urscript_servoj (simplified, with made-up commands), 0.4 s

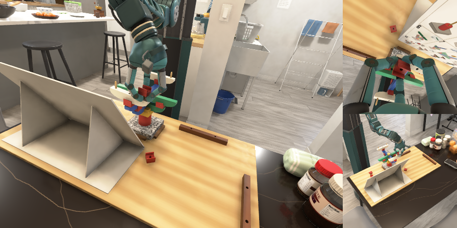R joints 23 26 78 38 -98 104, 515 -118 217, -3 -3 -100, -49 -87 4, 13, tips 0 -13 150, 13 8 150, -14 8 150. Torso joints 831. Base. Camera 955 -104 444, -83 13 -54, 8 99 12
servoj([0.4001, 0.4531, 1.3546, 0.6602, -1.7036, 1.8123])
rq_move(232)
set_thumb([0.000, -0.013, 0.150])
set_index([0.013, 0.008, 0.150])
set_middle([-0.014, 0.008, 0.150])
set_torso([0.831])
set_base([0.000, 0.000, 0.0000])

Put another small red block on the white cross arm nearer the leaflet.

servoj([0.4012, 0.4527, 1.3744, 0.6622, -1.7183, 1.8231])
rq_move(219)
set_thumb([0.000, -0.020, 0.152])
set_index([0.016, 0.010, 0.152])
set_middle([-0.017, 0.010, 0.152])
set_base([0.000, 0.000, 0.0003])
